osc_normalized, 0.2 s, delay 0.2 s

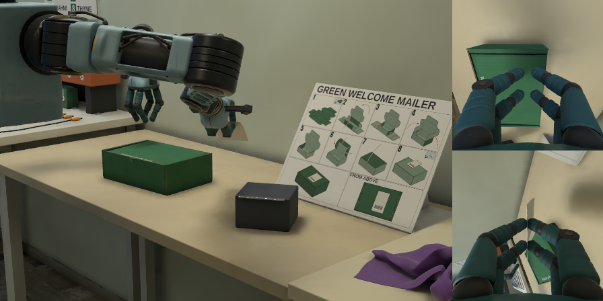R 541 -119 191, 73 49 -47, -39 -26 -88, 0, tips 19 -7 130, 19 7 130, -19 6 131, -19 -8 131. L 545 225 158, -1 0 -100, 99 11 -1, 8, tips 19 12 131, 19 -12 131, -19 -12 131, -19 12 131. Base. Camera -560 -1390 524, 64 73 -23, 75 -66 -1

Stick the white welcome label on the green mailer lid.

[-0.005, -0.009, 0.002, 0.003, -0.002, 0.000, 1.00, 0.000, 0.000, 0.000, 0.000, 0.000, 0.000, 0.000, 0.000, 0.000, 0.000, 0.000, 0.000, -0.005, -0.008, 0.005, 0.000, 0.000, 0.000, 0.85, 0.000, 0.000, 0.000, 0.000, 0.000, 0.000, 0.000, 0.000, 0.000, 0.000, 0.000, 0.000, -0.002, -0.003, 0.000]
